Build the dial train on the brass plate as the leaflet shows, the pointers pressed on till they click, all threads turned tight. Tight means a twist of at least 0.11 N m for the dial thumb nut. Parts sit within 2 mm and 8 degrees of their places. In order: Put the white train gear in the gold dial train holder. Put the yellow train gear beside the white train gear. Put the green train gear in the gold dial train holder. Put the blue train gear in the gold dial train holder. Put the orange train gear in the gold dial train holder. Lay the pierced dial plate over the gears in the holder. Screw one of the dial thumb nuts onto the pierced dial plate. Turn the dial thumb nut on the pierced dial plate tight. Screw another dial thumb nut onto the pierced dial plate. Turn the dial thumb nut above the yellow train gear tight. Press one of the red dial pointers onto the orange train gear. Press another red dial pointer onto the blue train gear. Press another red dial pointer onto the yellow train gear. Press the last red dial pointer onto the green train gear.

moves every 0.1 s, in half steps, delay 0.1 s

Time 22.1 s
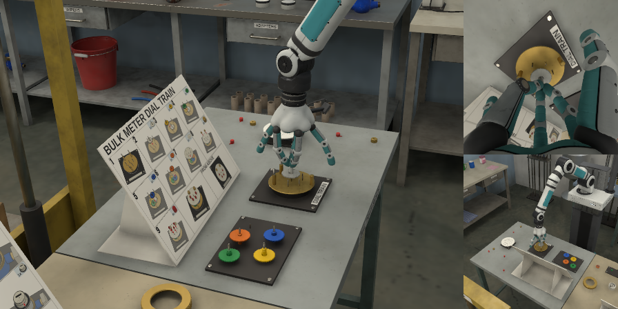C528 R533694598497600493460493409000t500494645i593470643m506507647r494507647l407469643e586551565

R502496500
hold
Rt501503498r503497498
hold
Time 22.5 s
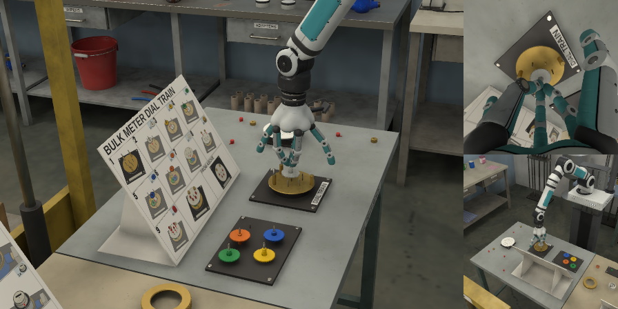C528 R533693598497600493460493409001t500494646i593470643m506507647r494507647l407469643e586551565

R504496499
R504490499
R502486500
R502490500
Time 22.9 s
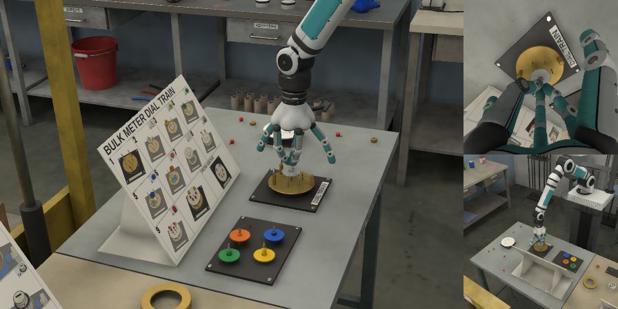C528 R533692598497600493460493409001t500493646i593470643m506507647r494507646l407469643e587550564

R502494500
hold
hold
hold
R502498500502500498500
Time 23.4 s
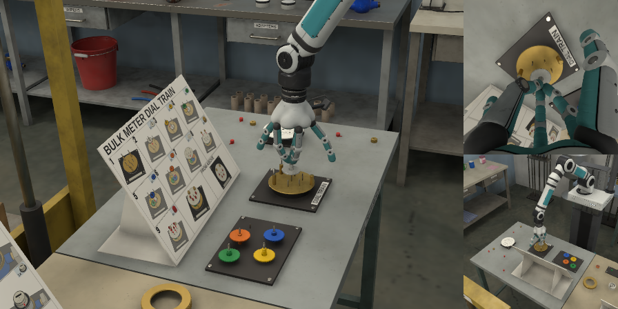C528 R533691598497600493460493409001t500493646i593470643m506507647r494507646l407469643e587550564

R500500500505500491500
R500502500506500487500
R500506500505500491500
R502508500
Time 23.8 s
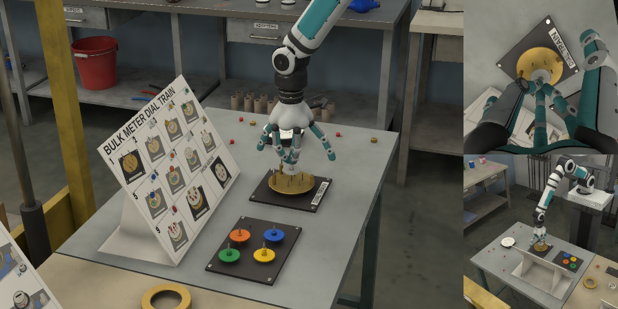C528 R533692599504600497460498409001t500493646i593470643m506507647r494507646l407469643e585552563

R504508499
R502508502
R502510502
R502510500
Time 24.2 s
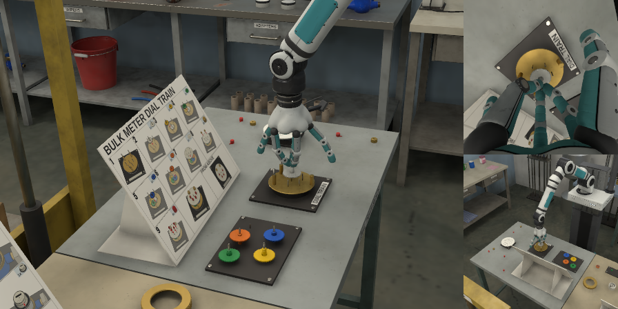C528 R533694599504600497460499409001t500493646i593470643m506507647r494507646l407469643e584553564

R502508500t501504498m495494495
R502508500
R502508500
R502510500
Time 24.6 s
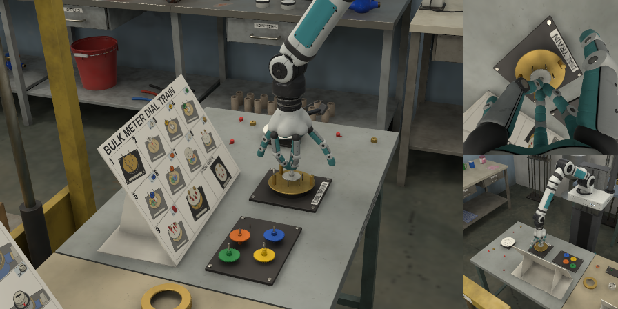C528 R533697599504600497460499409000t500493646i593470643m506507646r494507646l407469643e583555564

R502510500
R502508500
hold
hold
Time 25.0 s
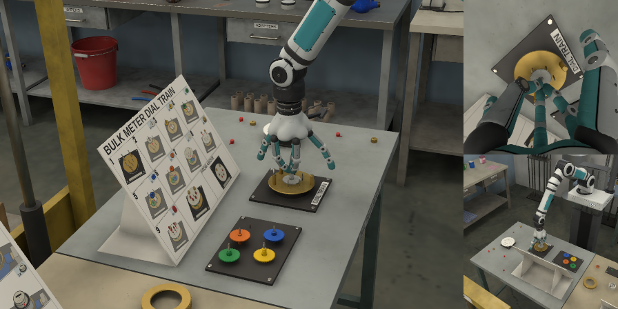C528 R533699599504600497460499409000t500493646i593470643m506507646r494507646l407469643e583556565

Rt501503498m495494496
Rt500502499m498497498r501499499
R502496500t500499500m500501500r500501500
hold
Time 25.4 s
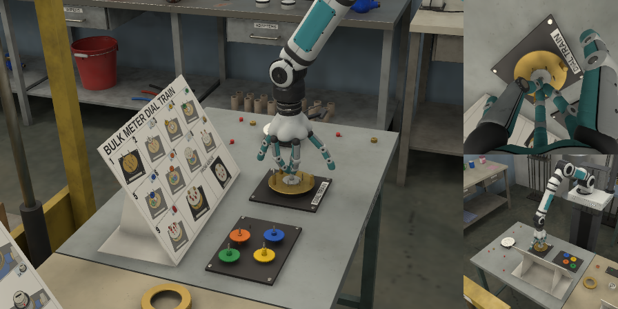C528 R533699599504600497460499409001t500493646i593470643m506507646r494507646l407469643e583556564

R502494500t500499500m500501500r500501500
R502488500t500499500r499501500
R502480500t500498500m501501500r499502500
R502474500t500494500i503499499m503504500r497504500l498499499
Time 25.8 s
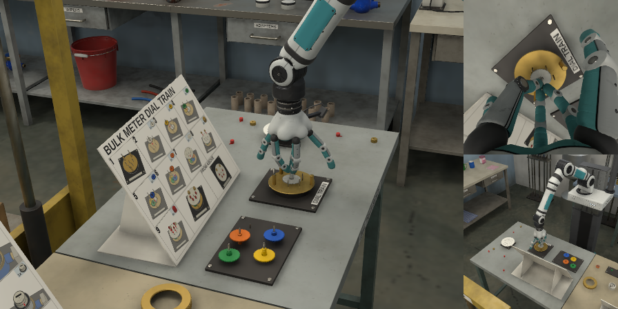C528 R533697599504600497460499409004t500491646i593470643m507509647r493508647l407469643e583554564

R502472500i510497494m502504500l489497493
R502482500i512496492m501503500r498503500l487496492
Rt500498500i512496491l488496492
Rt500499501i509497493l490497492
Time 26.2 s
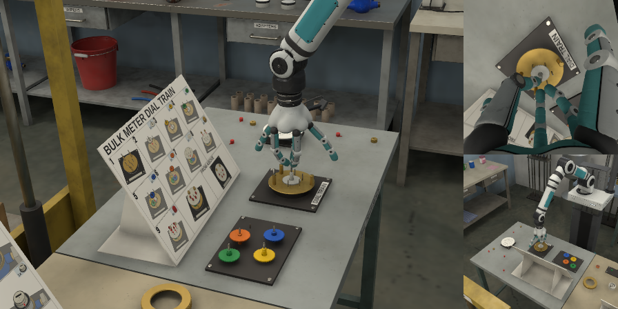C528 R533693599504600497460499409013t500486646i602467637m509512647r491511646l396466637e585552563

Rr500501500l494498494
R502496500i504499497
R501488494500502500500i503499498l496499496
R498480486500504500500i503499498l498499498
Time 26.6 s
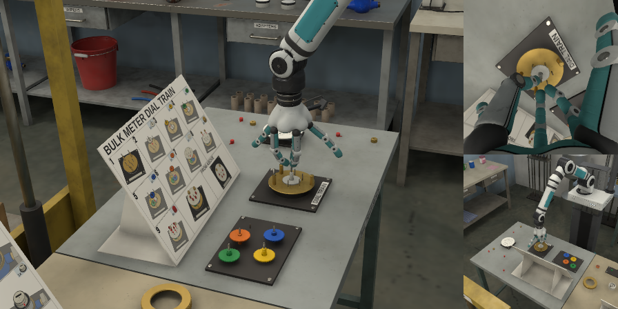C528 R533693599504600497459499409015t500485647i610465631m509512647r491512646l392465634e585551563

R493476467500510500500i502499498
R488478447500516500500
R480480426502526500500
R478484410502536500500
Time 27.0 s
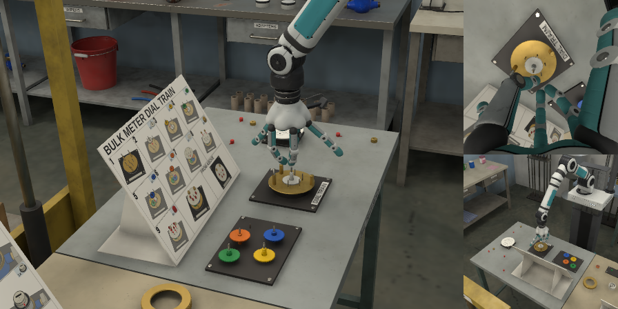C528 R530688587503600497448499415015t500485647i612464629m509512647r491512646l392465634e585547556

R474486401502544502500
R474490399502548502500
R474492397502550502500
R474496397502552502500
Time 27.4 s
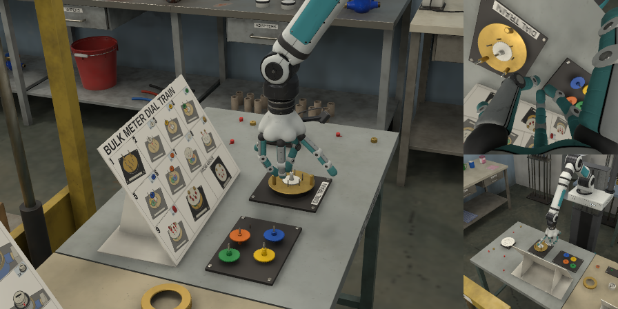C528 R525686568502600499425501434015t500485647i612463629m509512647r491512646l392465634e583543544

R474498399500552502500
R474502399500552502500
R474504401500546502500
R475508405500540502500
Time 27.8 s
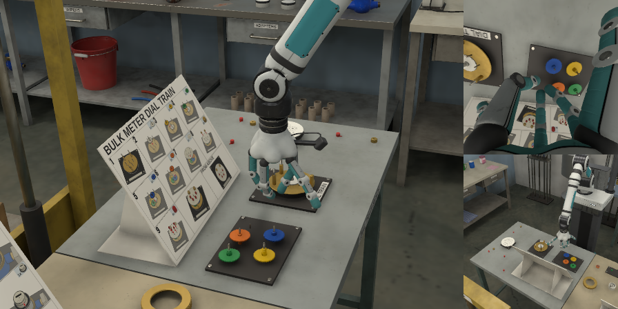C528 R518686543501600500404501471015t500485647i612463629m509512647r491512646l392465634e579543532

R479510420498532502500
R484512436498522500500
R491514457498512500500
R496516476
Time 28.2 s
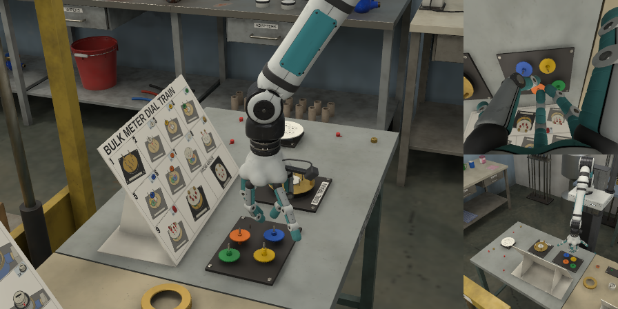C528 R513689528501600500401501488015t500485647i612463629m509512647r491512646l392465634e576546525

R499510492500502502500
hold
hold
R502498502
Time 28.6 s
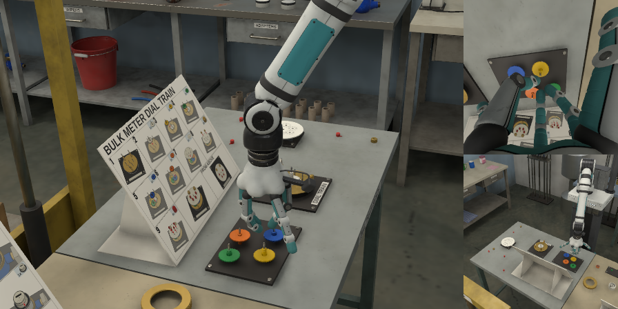C528 R513691527500600500401500489015t500485647i612463629m509512647r491512646l392465634e575547524

hold
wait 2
R504512501
R505528503
R503538504
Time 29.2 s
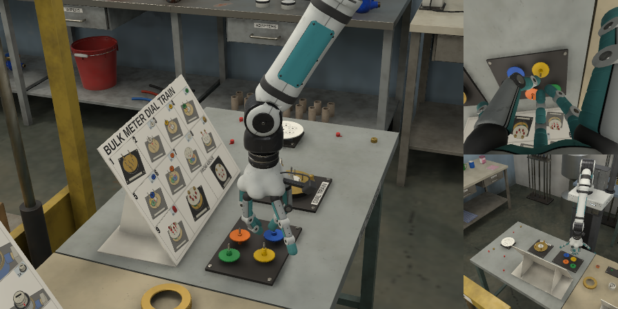C528 R513694527500600500401500489015t500485647i612463629m509512647r491512646l392465634e574549525

R502540502
R504534501
R504526501
R502516502
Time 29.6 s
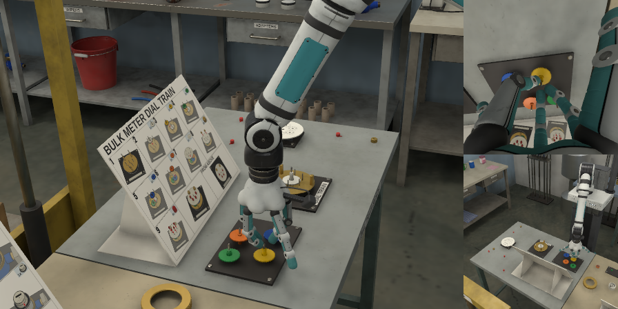C528 R513702528500600500401500489015t500485647i612463629m509512647r491512646l392465634e570554525

R502508500
R502502500
hold
hold
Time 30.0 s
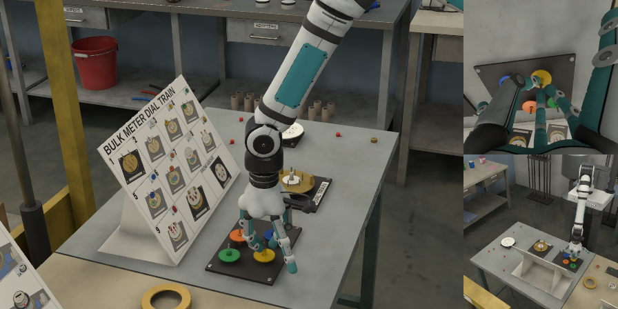C528 R513703528500600500401500489015t500485647i612463629m509512647r491512646l392465634e569555525

Rt500502500m499498500r501499500l495499495
Rt500506500m497496500r503496500
Rm497496500
Rt500506500m497495500r503496500
Rt500506500m496495500r503496500
Rm495494502r504495500
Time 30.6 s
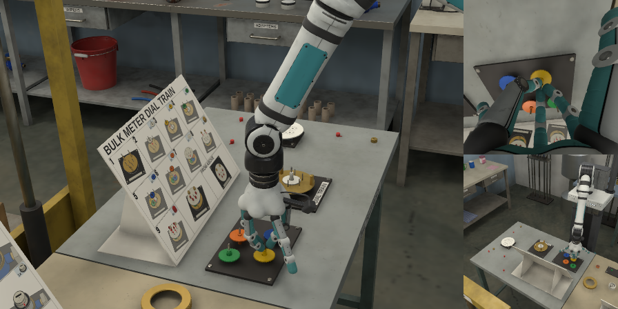C528 R513703528500600500401500489004t500492647i612463629m507508647r493509647l392465633e569555525

Rt500502499r504496501
Rt500505497i499500501m496495495r503497497l496499497
Rt500507495i497501503m495494492r504496495l500500499
Rt500508495i495502505m496495493l503501502
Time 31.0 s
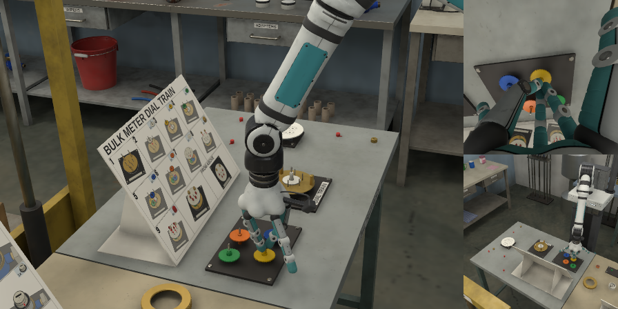C528 R513703528500600500401500489000t500492648i612464629m505506650r494507648l390465632e569555525

Ri494502505l506502505
Rt500505497i494502505r503495497l506502505
R502488502i494502505m495494495l506502505
R502476502i494502504l506502504
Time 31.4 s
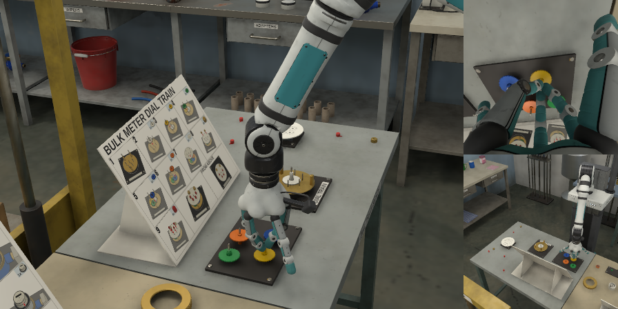C528 R513703528500600500401500489000t500494647i606466635m506507648r494508647l396467637e570555525

R503460504i494502504l505501503
R505448509500502500500i494502504m496495496
R511442533500506500500i493502504l504501502
R519446558500510500500
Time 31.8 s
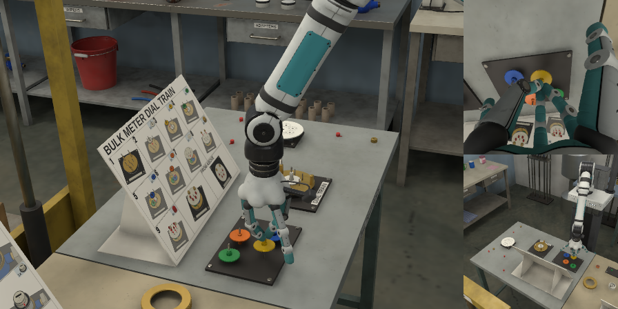C528 R514693531500600501400500491000t500494647i598468641m505506647r494508647l402468641e575548526

R524456577498514498500l504501502
R526466587500518498500
R527474593500518500500
R529480595500520500500
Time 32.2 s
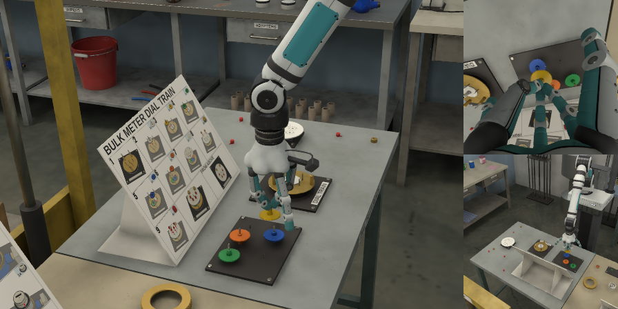C528 R518686546500600500400500501000t500494647i594469642m505506647r494508647l406469642e581542535

R529486595500522500500
R529488595502520500500
R529492597502520500500
R527496597502520500500
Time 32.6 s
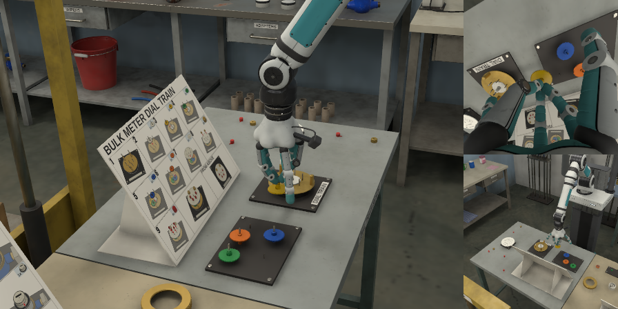C528 R525683569500600500402500519000t500494647i594469642m505506647r494508647l406469643e585541545

R529502593500516500500
R527506585500514500500
R523512571502510500500
R517518556502506500500
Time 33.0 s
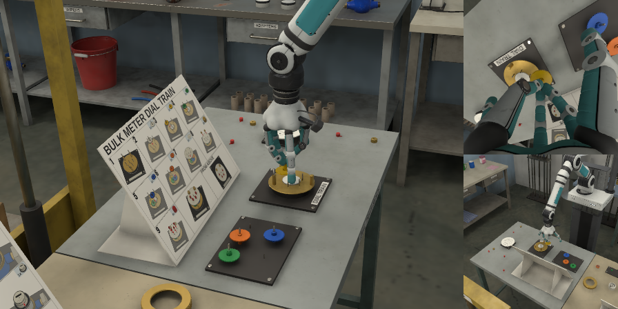C528 R530684586500600499404500529000t500494647i594469642m505506647r494508647l406469643e587544555

R509520531
R505522509
R502512500
R502504500m495496496r504495496
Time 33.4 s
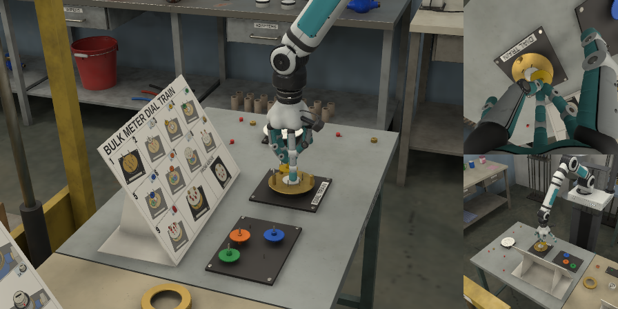C528 R531689592500600500405500530000t500494647i594469642m505506647r494508647l406469643e586547558

hold
hold
hold
hold
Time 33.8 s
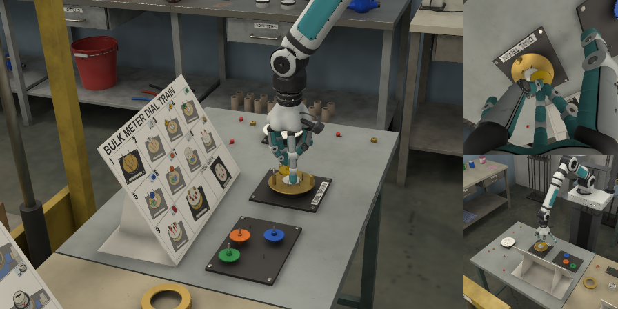C528 R531689592500600500405500530000t500494647i594469642m505507647r494508647l406469643e586547558

hold
R502500498502500498500
R499500496505500493500
R500502498507500493500
R502506498
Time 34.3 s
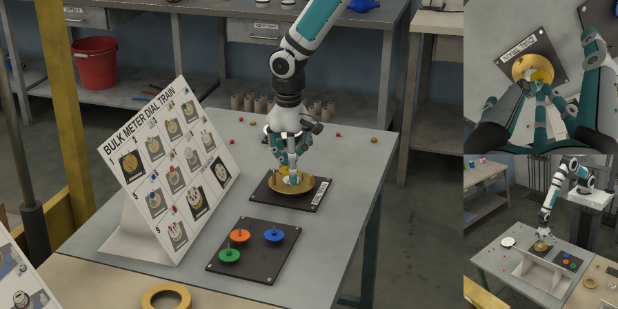C528 R531689591504600503405503530000t500494647i594469642m505507647r494508647l406469643e584548557

R504510499
R504510499
R502510502
R502510500
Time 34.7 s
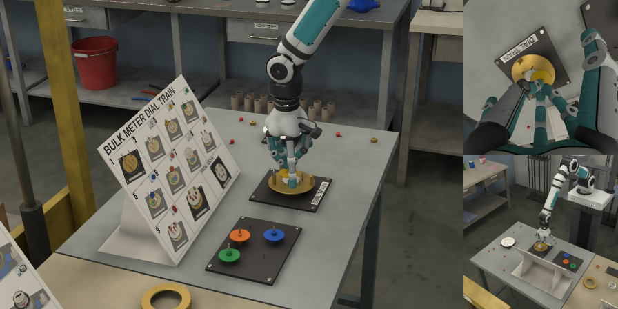C528 R531692591504600504405503530000t500494647i594469642m505507647r494508647l406469643e583549557

R502508500
R502508500
R502508502
R502508502
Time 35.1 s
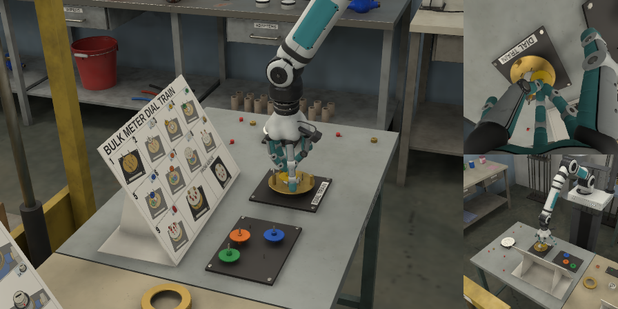C528 R531694591504600504405503530000t500494647i594469642m505507647r494508647l406469643e582551558

R502510500
R502510500
R502508500
R502508500
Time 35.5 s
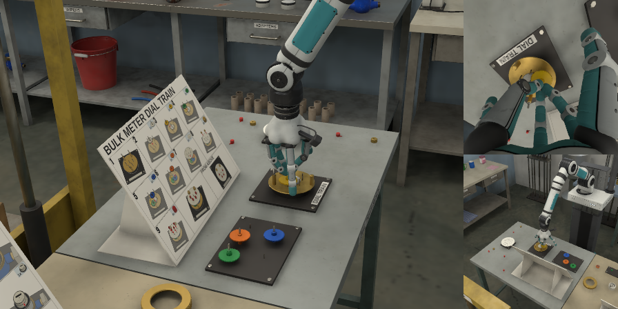C528 R531697591504600504405503530000t500494647i594469642m505507647r494508647l406469643e581552558

R502510500
R502510500
R502506500
hold
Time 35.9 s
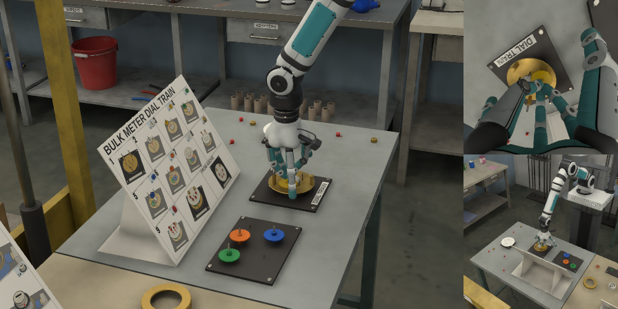C528 R531699591504600504405503530000t500494647i594469642m505507647r494508647l406469643e580554559

hold
Rt500503498m497497498r503496497
R502498502t500501499m499499499r501499499
R502496502t500499500m500501500r500501500
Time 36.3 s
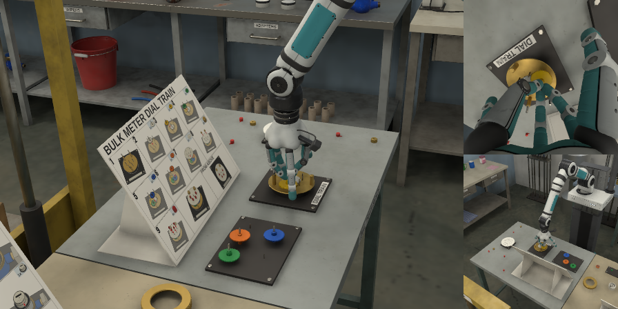C528 R531699591504600504405503530001t500494647i594469642m505507647r494508646l406469643e580554559

R502494500m500501500
R502486500t500499500m500501500r499501500
R502480500t500499500m501501500
R504474499t500497500m502502500r498502500
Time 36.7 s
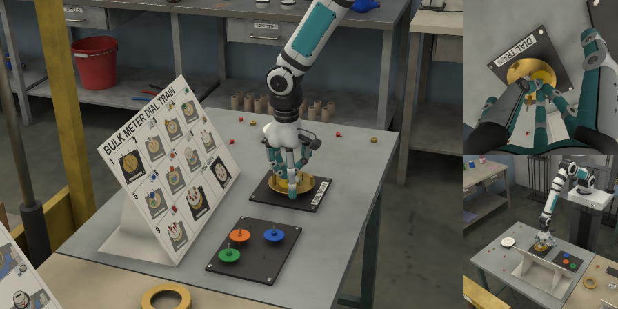C528 R531697591504600504405503530004t500492647i594469642m506508647r493509647l406469643e581552558

R502472500t500493500i506498496m503505500r497505500l494498496
R502482502i511496493m502504500r498504500l488496493
Ri512496492r499502500l485496490
R502498500i510497493l488497491
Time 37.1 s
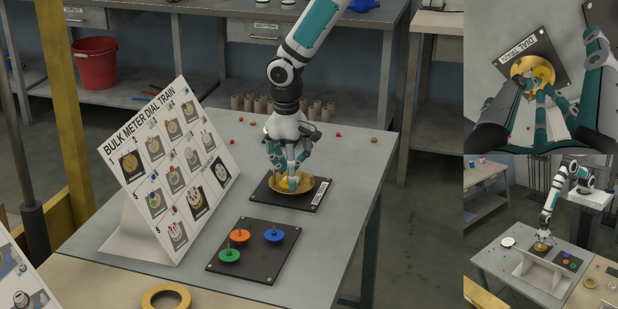C528 R531693591504600504405503530014t500486647i601467638m508512647r491513647l397466638e583550557

Ri508498494l495499496
R502498500i506498495l496499497
Ri504499496l496498496
R500494498
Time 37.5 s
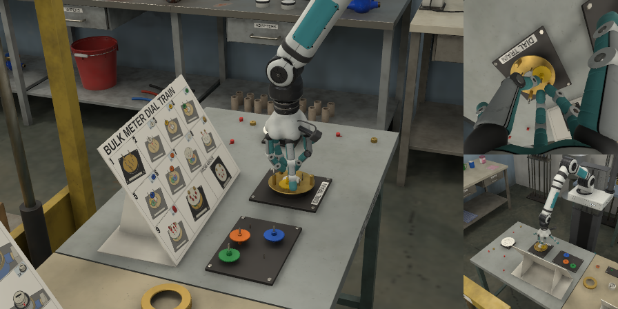C528 R531693591504600504405503530015t500485647i611464631m509512647r491513647l391465633e583550557

R497484492l496499496
R491478479498496500500i501499499
R482476462498494500500l496499497
R471478442500490500500
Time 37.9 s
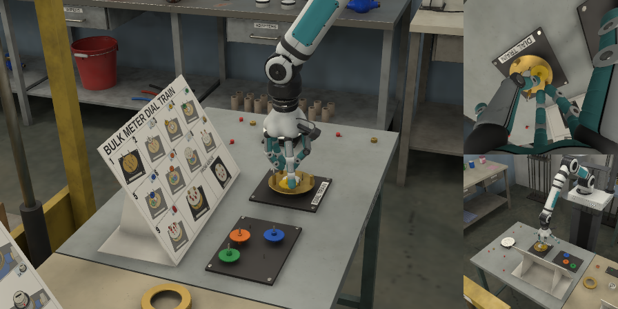C528 R529690588504600503404503529015t500485647i612463629m509512647r491513647l389465631e583548554

R460480425498484502500l498499498
R454486414498480502500
R452490410498476500500
R449492409496474501500
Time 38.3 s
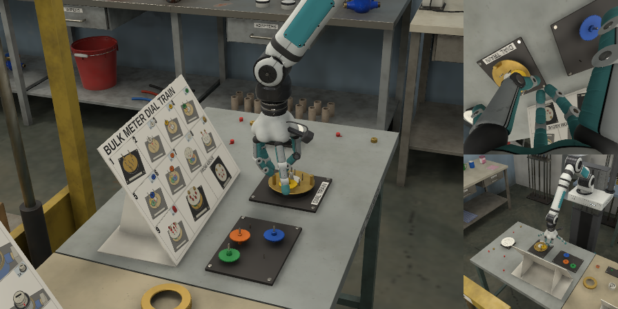C528 R520686571503600503401502516015t500485647i612463629m509512647r491513647l387463629e580546545

R449494409496474503500
R449498409496474503500
R451500408496474503500
R452502410496476503500
